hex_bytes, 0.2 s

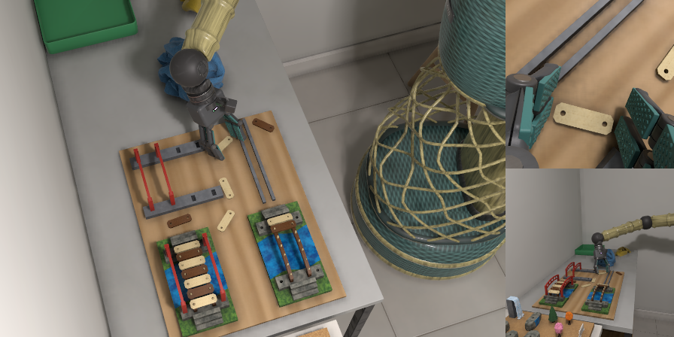R -44 1464 879, 35 88 -31, -68 0 -74, 65. Camera 2299, 1 88 48, 100 -2 0

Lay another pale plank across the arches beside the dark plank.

7FD802804800800800942
